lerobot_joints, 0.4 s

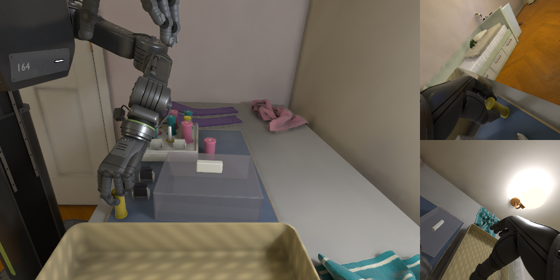R joints -14 128 25 112 102 -53 42, 502 -299 1134, 0 0 -100, 100 0 0, 81, tips 13 -10 103, 18 89 104, 3 90 105, -11 90 102, -24 88 86. L joints 74 -8 -95 67 100 -48 -39, 419 -230 840, -1 -4 -100, 25 97 -4, 15, tips 12 -25 105, 20 -53 106, 6 -53 105, -9 -34 56, -18 -33 50. Torso joints 687. Base. Camera 630 -569 1143, -10 90 -43, 99 13 5
{"right_j1.pos": -14.2, "right_j2.pos": 127.7, "right_j3.pos": 24.8, "right_j4.pos": 111.7, "right_j5.pos": 102.4, "right_j6.pos": -52.7, "right_j7.pos": 42.0, "right_grip.pos": 100, "right_thumb_x.pos": 12.5, "right_thumb_y.pos": -10.3, "right_thumb_z.pos": 103.3, "right_index_x.pos": 17.7, "right_index_y.pos": 89.0, "right_index_z.pos": 104.3, "right_middle_x.pos": 3.3, "right_middle_y.pos": 89.6, "right_middle_z.pos": 105.3, "right_ring_x.pos": -10.5, "right_ring_y.pos": 89.9, "right_ring_z.pos": 102.2, "right_little_x.pos": -23.7, "right_little_y.pos": 87.8, "right_little_z.pos": 85.8, "left_j1.pos": 74.1, "left_j2.pos": -7.6, "left_j3.pos": -94.6, "left_j4.pos": 66.8, "left_j5.pos": 100.0, "left_j6.pos": -48.4, "left_j7.pos": -39.4, "left_grip.pos": 19, "left_thumb_x.pos": 12.1, "left_thumb_y.pos": -25.0, "left_thumb_z.pos": 105.3, "left_index_x.pos": 20.5, "left_index_y.pos": -52.8, "left_index_z.pos": 105.9, "left_middle_x.pos": 5.6, "left_middle_y.pos": -52.9, "left_middle_z.pos": 105.3, "left_ring_x.pos": -8.5, "left_ring_y.pos": -33.8, "left_ring_z.pos": 55.5, "left_little_x.pos": -17.6, "left_little_y.pos": -32.7, "left_little_z.pos": 49.7, "t1.pos": 687.5, "forward.pos": 0.0, "left.pos": 0.0, "turn_left.pos": 0.0}

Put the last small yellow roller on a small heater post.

{"right_j1.pos": -14.2, "right_j2.pos": 127.8, "right_j3.pos": 24.9, "right_j4.pos": 111.7, "right_j5.pos": 102.5, "right_j6.pos": -52.8, "right_j7.pos": 41.9, "right_grip.pos": 100, "right_thumb_x.pos": 12.5, "right_thumb_y.pos": -10.3, "right_thumb_z.pos": 103.3, "right_index_x.pos": 17.8, "right_index_y.pos": 89.0, "right_index_z.pos": 104.3, "right_middle_x.pos": 3.3, "right_middle_y.pos": 89.6, "right_middle_z.pos": 105.3, "right_ring_x.pos": -10.6, "right_ring_y.pos": 89.9, "right_ring_z.pos": 102.2, "right_little_x.pos": -23.7, "right_little_y.pos": 87.8, "right_little_z.pos": 85.8, "left_j1.pos": 77.0, "left_j2.pos": -3.8, "left_j3.pos": -90.9, "left_j4.pos": 73.2, "left_j5.pos": 99.4, "left_j6.pos": -52.4, "left_j7.pos": -36.3, "left_grip.pos": 0, "left_thumb_x.pos": 14.2, "left_thumb_y.pos": -39.2, "left_thumb_z.pos": 100.8, "left_index_x.pos": 19.1, "left_index_y.pos": -46.0, "left_index_z.pos": 104.1, "left_middle_x.pos": 4.6, "left_middle_y.pos": -49.0, "left_middle_z.pos": 103.4, "left_ring_x.pos": -8.5, "left_ring_y.pos": -33.8, "left_ring_z.pos": 52.5, "left_little_x.pos": -17.6, "left_little_y.pos": -32.7, "left_little_z.pos": 47.7, "t1.pos": 686.9, "forward.pos": 0.0, "left.pos": 0.0, "turn_left.pos": 0.0}
